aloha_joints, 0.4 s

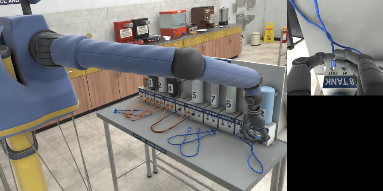R joints 83 61 -106 66 -56 6 6, 846 -717 60, 20 4 -98, -4 100 3, 1, tips 0 -15 159, 15 5 160, -15 12 160. Torso joints 864. Camera -225 -1323 788, 52 77 -36, 81 -59 -8
[1.445, 1.063, -1.849, 1.154, -0.980, 0.100, 0.106, 0.00, 0.000, -0.015, 0.159, 0.015, 0.005, 0.160, -0.015, 0.012, 0.160, 0.864]

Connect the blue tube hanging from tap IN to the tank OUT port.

[1.434, 0.926, -1.881, 0.943, -1.079, 0.176, 0.069, 0.00, 0.000, -0.006, 0.154, 0.015, -0.002, 0.156, -0.015, 0.005, 0.157, 0.865]
